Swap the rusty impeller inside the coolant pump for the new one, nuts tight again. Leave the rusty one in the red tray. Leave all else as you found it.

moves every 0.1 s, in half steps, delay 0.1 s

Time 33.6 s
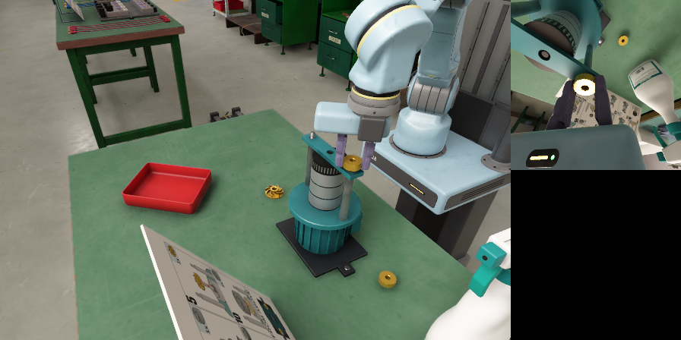C535 R542578365499600500599501486028e590520431

R498500510499392497500
R496500509499396497500
R495500507499396497500
R493500506501396498500
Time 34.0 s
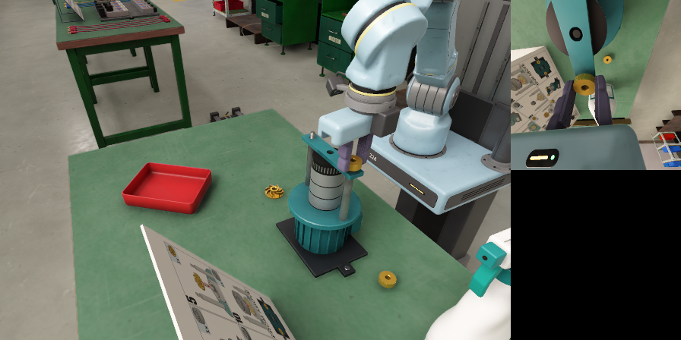C535 R541578368499600500579500562027e586519436

R492500503501396498500
R491500501499398497500
R492500499499400497500
R493500497501410498500
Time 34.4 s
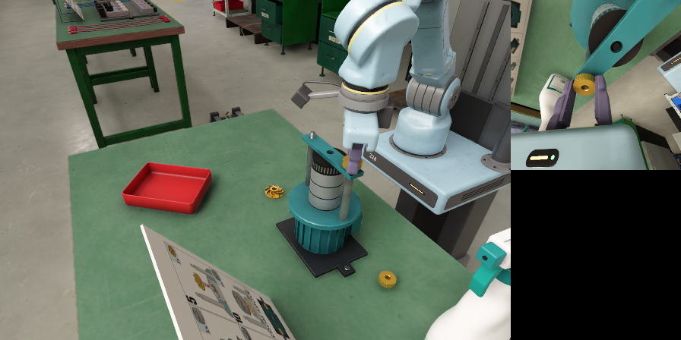C535 R539577369499600500513500599027e581519439

R495500496501430498510
R499500497501462498508
R502502501500498500500
R506502502500536500500
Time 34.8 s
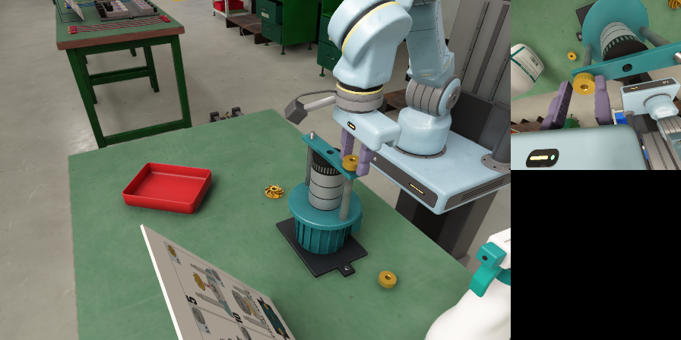C535 R537577369500600500463500593036e578521439

R509502504500568500500
R513502501500590500500
R515500499500600500500
R514500497500604500500
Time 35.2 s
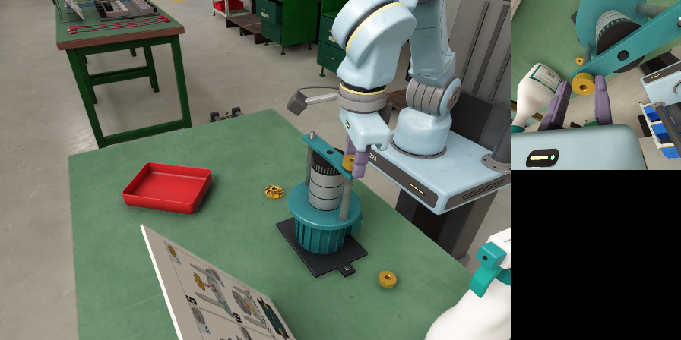C535 R539578369500600500506500600036e581519439

R513502494500602500500
R510502491502604501500
R511500489502604501500e526500478
R508500486500604500500
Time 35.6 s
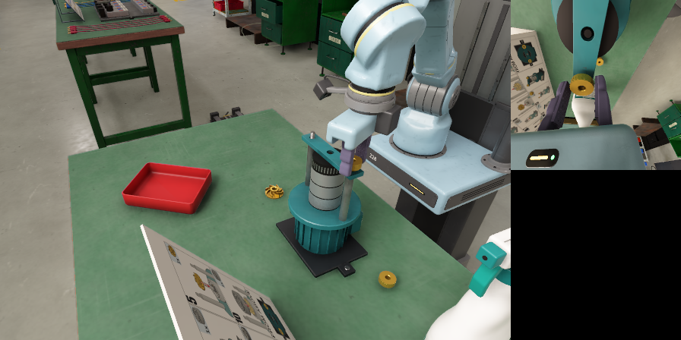C535 R542578368500600500574500567036e585518437

R506498485500608500500
R499500485502610501500
R498500484502608501500
R495502485502610501500
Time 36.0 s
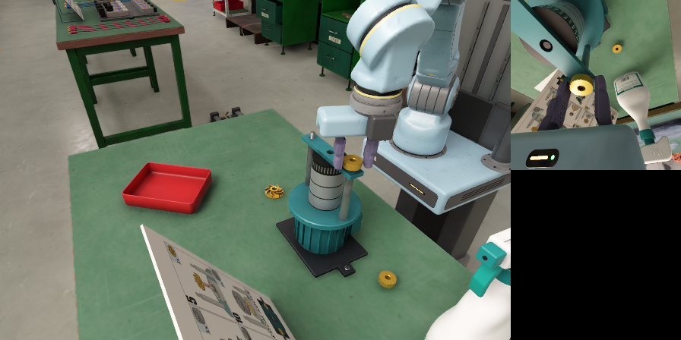C535 R543578365500600500600500494036e590519432

R492500486500612500500
R490500487500612500500
R487500491502614501500
R483502494502614501500
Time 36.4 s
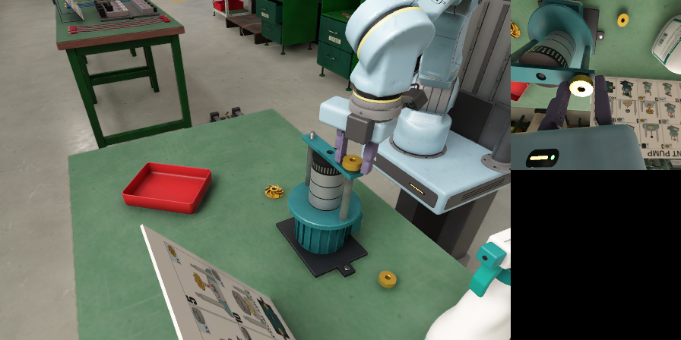C535 R542578362500600500562500422036e592522426

R484502496500614500500
R483500500500614500500
R483500504500614500500
R484500507500614500500e514512480
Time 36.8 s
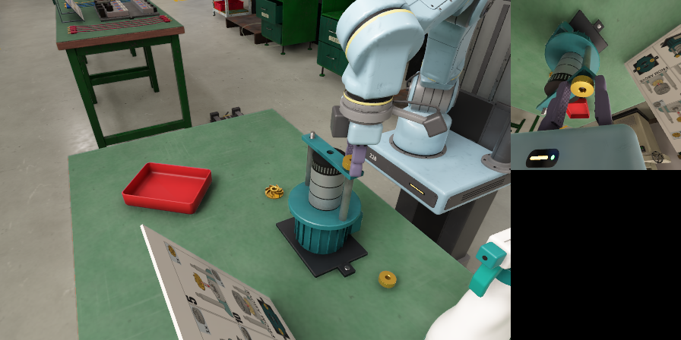C535 R538578361500600500482500402036e593525422

R487500510502614501500
R491500512502614501500
R490500515500614500500
R494498517500612500500
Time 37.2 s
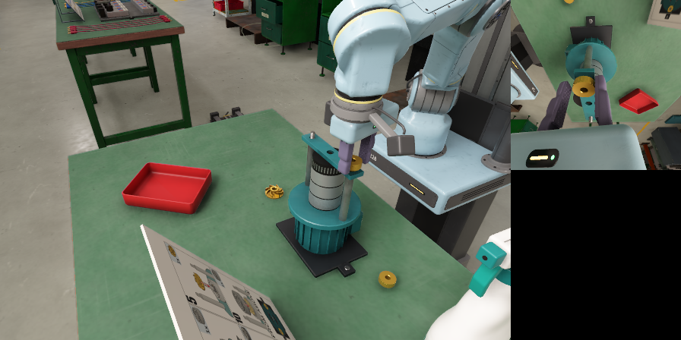C535 R536578363500600500413500450036e596528417

R498500516500614500500
R502502516500614500500
R507500516500614500500
R509500514502614501500
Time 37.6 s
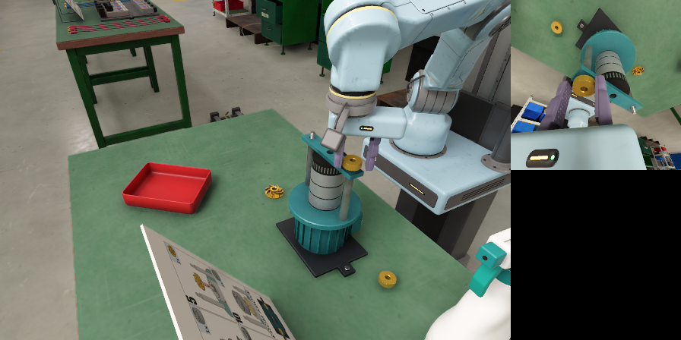C535 R535578366500600500405500532036e601529415

R513500511502612501500
R512500509500606500500e534520472
R510500506500592500500e530524471
R508500501502564501464e523524474
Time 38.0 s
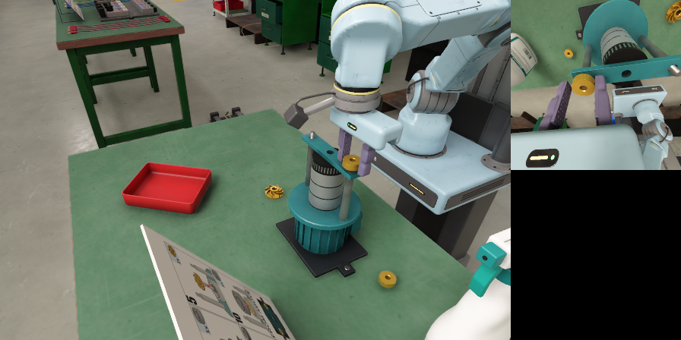C535 R537578369500600500460500592036e608532410

R505500498500530500500e510516485
R502500494500508500500
hold
hold
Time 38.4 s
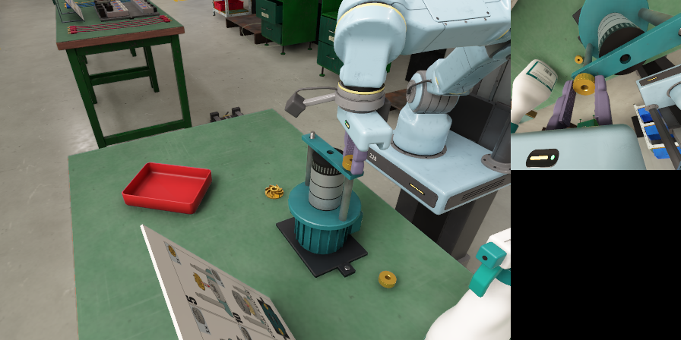C535 R539578369500600500489500599028e610535406

hold
hold
R496500499500468500500
R493500497500434500500
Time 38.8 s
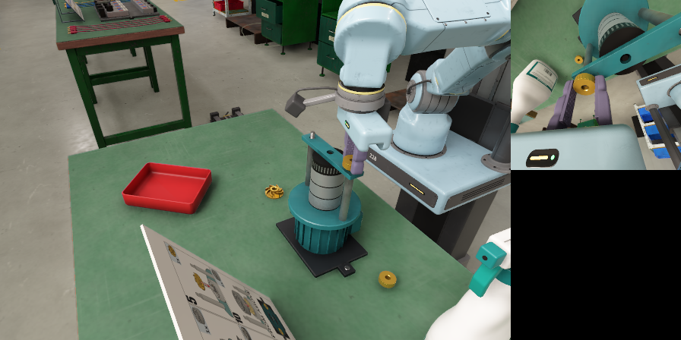C535 R539578369500600500489500599027e610535406

R491500495500408500500
R490500492500394500500
R491500490498388499500
R492500486498386499500
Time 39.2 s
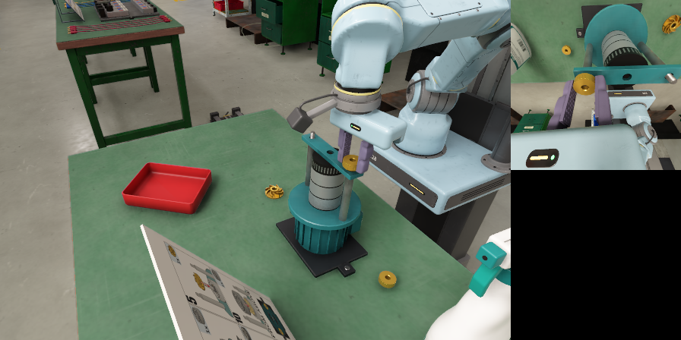C535 R537578368500600500433500574027e606531411

R497500486498386499500
R499500485498386499500
R502500484498386499500
R506500485499386497500
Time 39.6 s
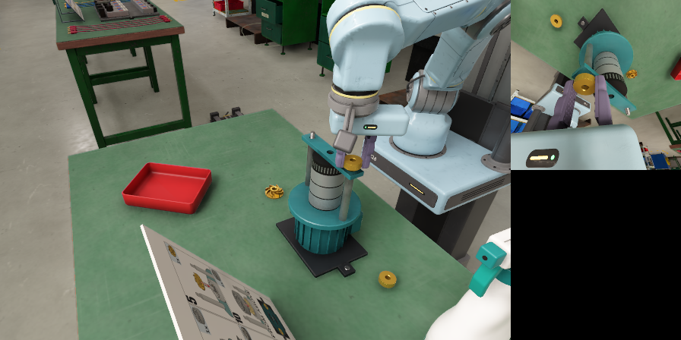C535 R535577366499600500400499498027e600528416

R508500486499386497500
R511500487499388497500
R513500490499386497500
R514500491501386498500
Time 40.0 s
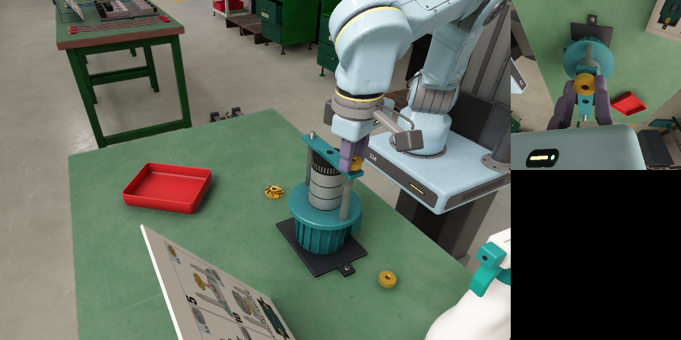C535 R536577363499600500436500423027e595526420

R515500495501386498500
R516500498499388497500e496488516
R517500500499386497500
R516500502498386499500
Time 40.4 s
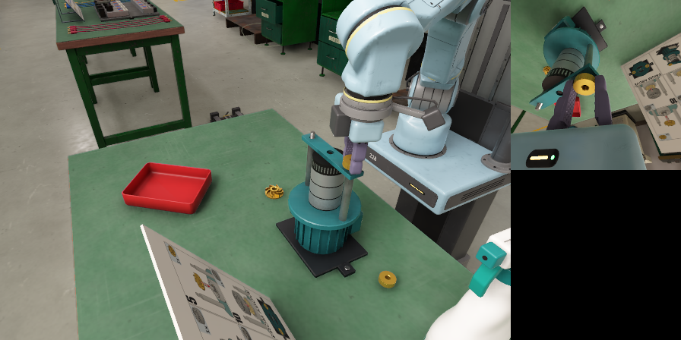C535 R539577362500600500516500401027e593524423

R515500506498386499500
R512500507499386497500
R509500510499388497500
R509500510498392499500
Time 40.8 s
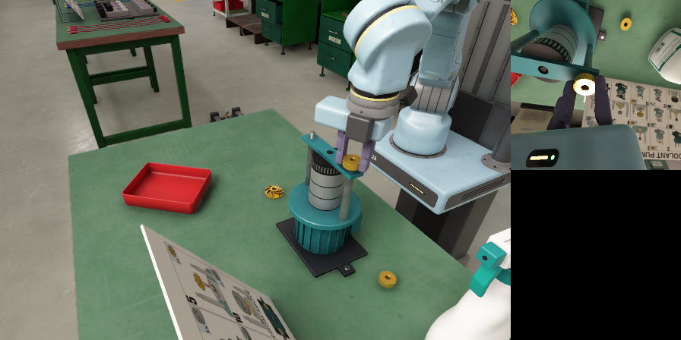C535 R541577364500600500585500447027e591521428

R505500510498392499500
R502500511499392497500
R500500511499392497500
R498500510501394498500
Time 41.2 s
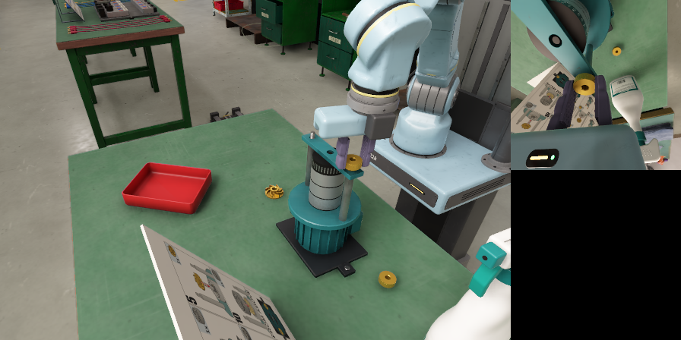C535 R542577366499600500597501525027e588519433

R497500507501394498500
R493500506499396497500
R492500503499396497500
R493500502501396498500
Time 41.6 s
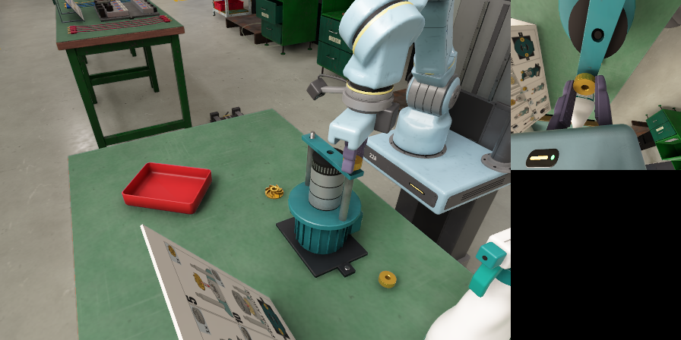C535 R540577368499600500551500586027e584519437

R492500499501400498500
R493500497499410497500
R494500498499430497510
R498500499501462498508
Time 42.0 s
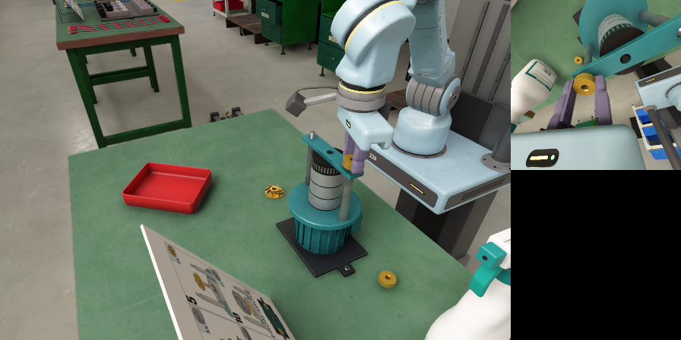C535 R538577369499600500480500598027e579520439

R502500501501498498500
R506502502500536500500
R509502504500566500500
R512502502500590500500e526492493
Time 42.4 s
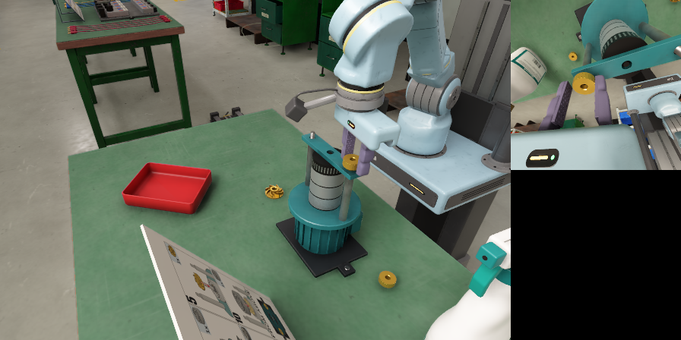C535 R538577369500600500475500597035e579520440

R513500499500602500500e530492488
R515498495500604500500
R513500494500602500500
R510502491502602501500
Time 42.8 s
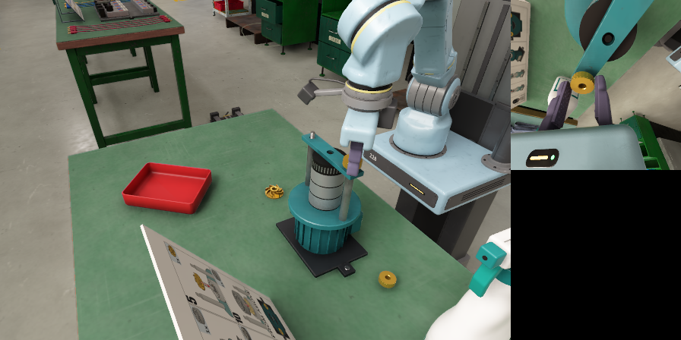C535 R541577369500600500545500590035e584518438

R509500488502604501500
R508500486500606500500
R505500487500606500500
R501500485502608501500
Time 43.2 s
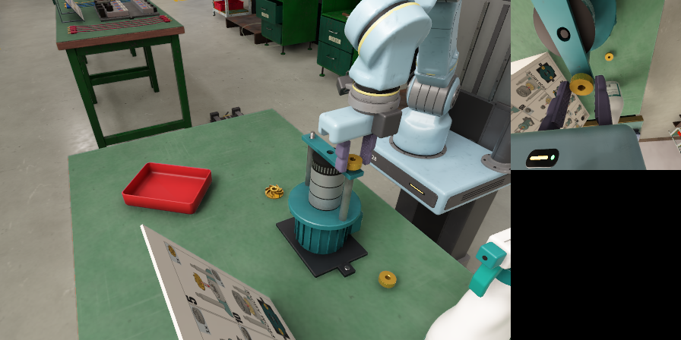C535 R543577367500600500595500532035e588519434

R498502484502608501500
R495502485502608501500
R491500486500612500500
R490500487500614500500
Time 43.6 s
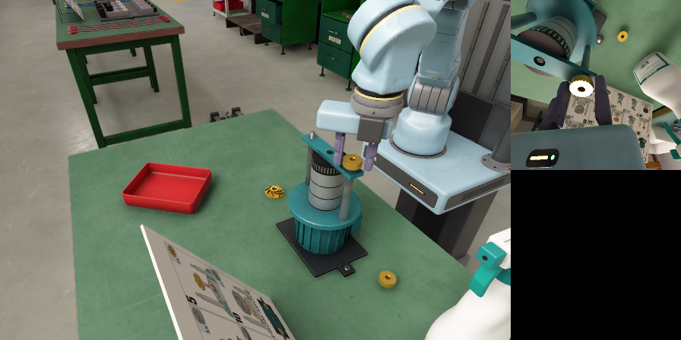C535 R543577363500600500589500454035e591521429

R487500491502616501500
R486500492502616501500
R482500495500614500500
R483500500500614500500
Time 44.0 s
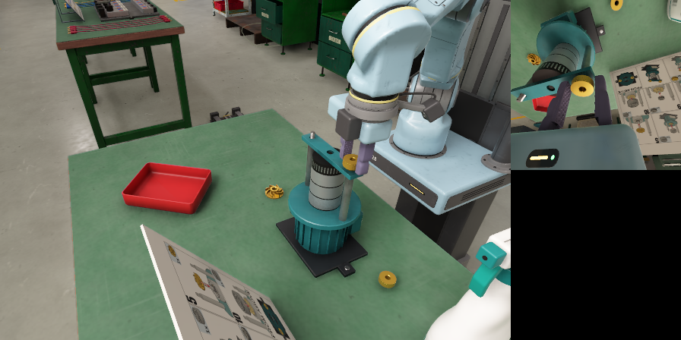C535 R540577361500600500523500403035e593524423

R483502504500612500500e513514477
R484500507502614501500
R487498510500612500500
R489500513500614500500
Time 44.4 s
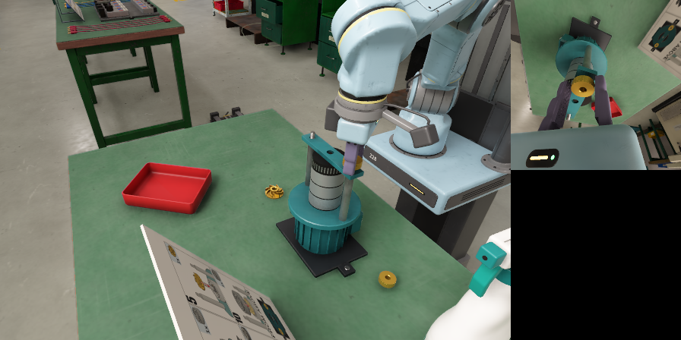C535 R537577362500600500442500419035e595527419

R492502516500616500500
R496502516502614501500
R500500517502614501500
R502500516500612500500
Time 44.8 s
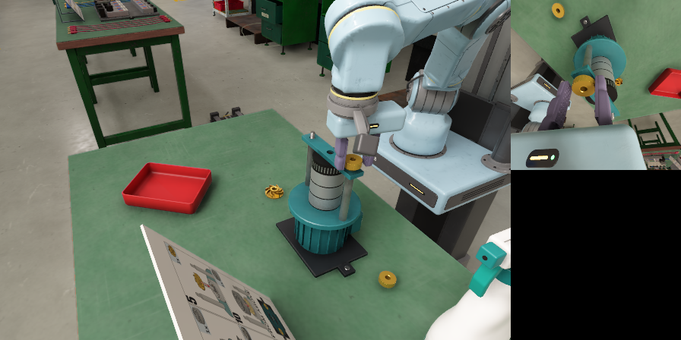C535 R535577365500600500400500491035e598529416

R505500515500614500500
R508500514500612500500
R513500511500614500500
R513500509502608501500e535520471
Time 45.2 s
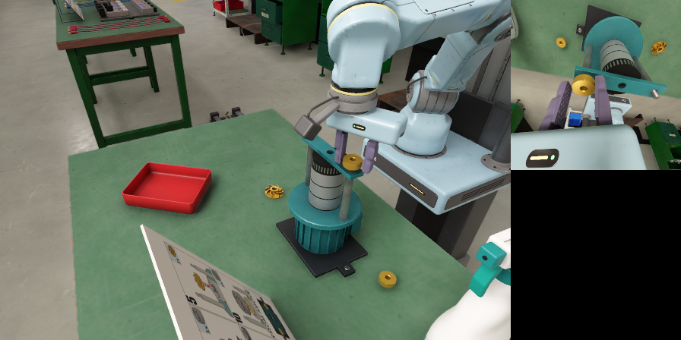C535 R536577368500600500427500569035e604530412

R510500506502590501500e530522473
R508500501500564500465e521518480
R505500498500530500500e508510490
R502500494
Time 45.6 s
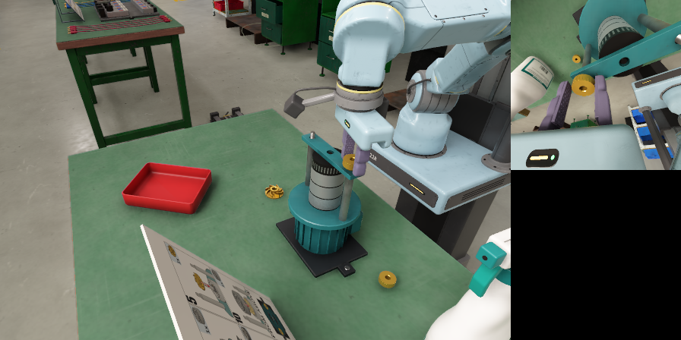C535 R538577369500600500487500599034e610534407

hold
hold
hold
hold
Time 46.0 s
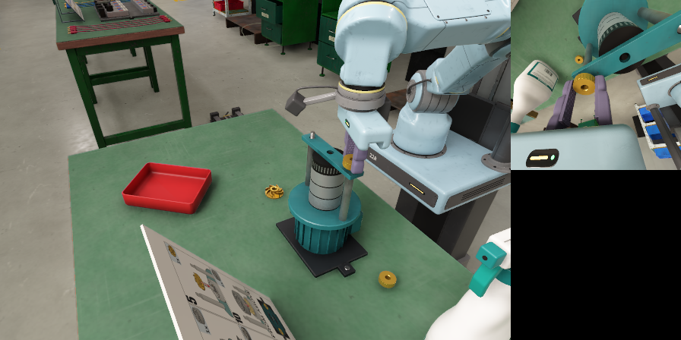C535 R539577369500600500490500600028e610535406

R496500499500468500500
R493500497500434500500
R491500495500408500500
R490500492500394500500
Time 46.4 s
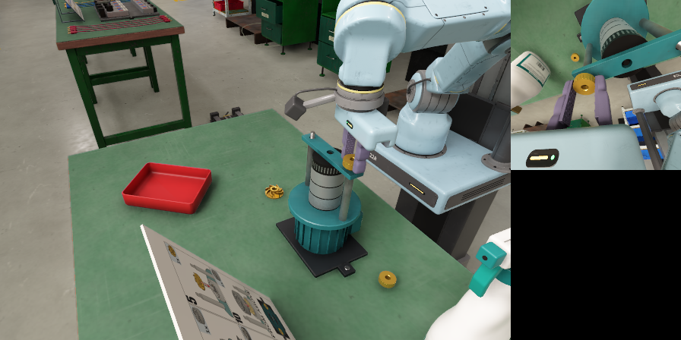C535 R538577369500600500467500595027e609533408

R492500488498386499500
R492498486498384499500
R497498486498384499500
R499498485499386497500
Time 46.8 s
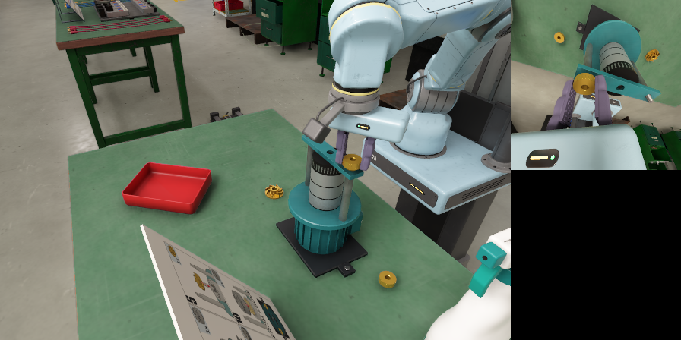C535 R536577367499600500408499540027e602529414

R502498484499386497500
R506498483499388497500
R508498484499386497500
R511498487499386497500
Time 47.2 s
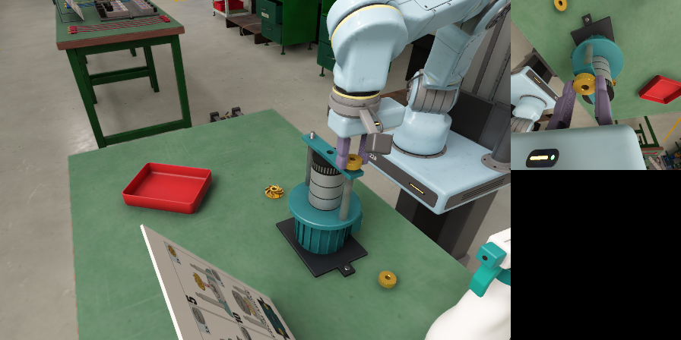C535 R536577364499600500410500457027e597527418

R513498488499384497500
R516498491499388497500
R517498494499388497500e495492513
R519498496501386498500
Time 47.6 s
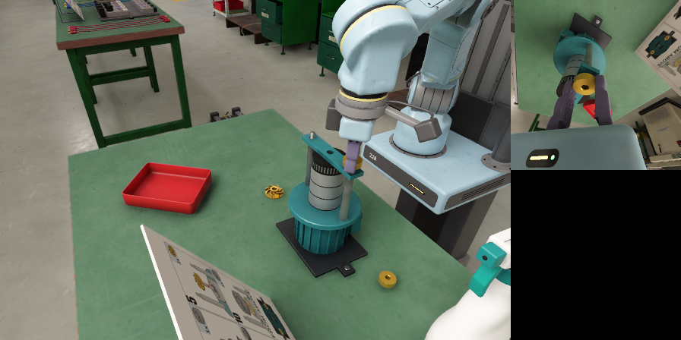C535 R538577362500600500473500404027e594525422

R517498500500386500500
R516498502499384497500
R515498506499386497500
R514498508498390499500
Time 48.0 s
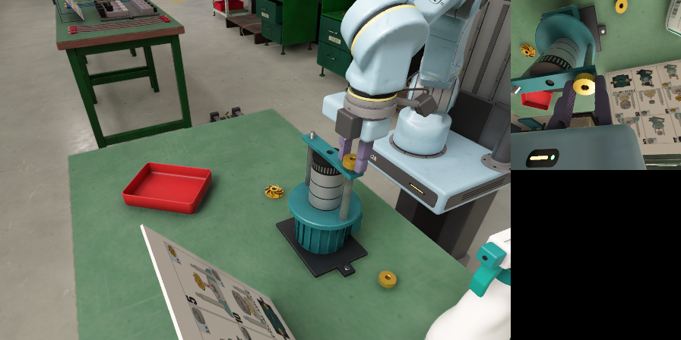C535 R540577362500600500554500416027e592523425

R512498509498390499500
R509496510499390497500
R506496511499390497500
R505496510498390499500
